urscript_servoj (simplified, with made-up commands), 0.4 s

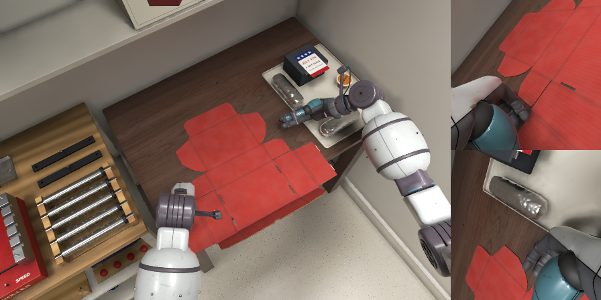R joints 22 24 10 79 67 -78 74, 684 -353 835, 25 96 -15, 38 -25 -89, 62, tips 21 17 153, 30 99 155, 6 99 155. L joints 26 18 -33 102 14 -82 10, 595 78 780, -14 18 -97, -90 38 20, 62, tips 21 -17 154, 30 -99 154, 6 -100 154. Torso joints 557. Base. Camera 263 86 1754, 42 -20 -89, -51 -86 -5
right: servoj([0.3774, 0.4203, 0.1816, 1.3777, 1.1627, -1.3674, 1.2901])
right: rq_move(122)
right: set_thumb([0.021, 0.017, 0.153])
right: set_index([0.030, 0.099, 0.155])
right: set_middle([0.006, 0.099, 0.155])
left: servoj([0.4501, 0.3218, -0.5710, 1.7862, 0.2447, -1.4270, 0.1708])
left: rq_move(122)
left: set_thumb([0.021, -0.017, 0.154])
left: set_index([0.030, -0.099, 0.154])
left: set_middle([0.006, -0.100, 0.154])
set_torso([0.557])
set_base([0.000, 0.000, 0.0000])

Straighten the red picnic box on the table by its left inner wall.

right: servoj([0.3785, 0.4204, 0.1811, 1.3781, 1.1619, -1.3675, 1.2910])
right: set_thumb([0.021, 0.016, 0.153])
right: set_middle([0.006, 0.100, 0.155])
left: servoj([0.4209, 0.3241, -0.5642, 1.8184, 0.2168, -1.4504, 0.2127])
left: set_index([0.030, -0.098, 0.154])
set_base([0.000, 0.000, 0.0002])
